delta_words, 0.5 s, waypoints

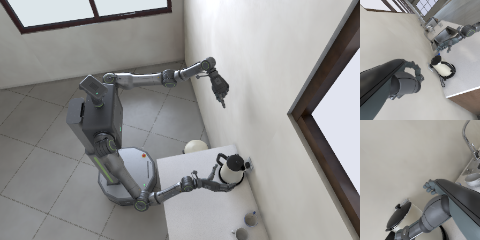R 244 1551 592, 73 22 65, 68 -13 -72, 114, tips 42 -14 143, 26 146 135, 4 144 139, -15 142 134, -34 138 111. L 233 1321 1029, 24 97 -10, -41 19 89, 0, tips 39 -93 113, 34 -130 144, 6 -48 76, -12 -45 70, -26 -45 65. Camera 1760, -2 84 55, 100 3 0

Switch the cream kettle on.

R right 0 close 79t530635446i506524481m501535486r494527484l487508491 L right 0t500500500i500500500m500500500r500500500l500500500
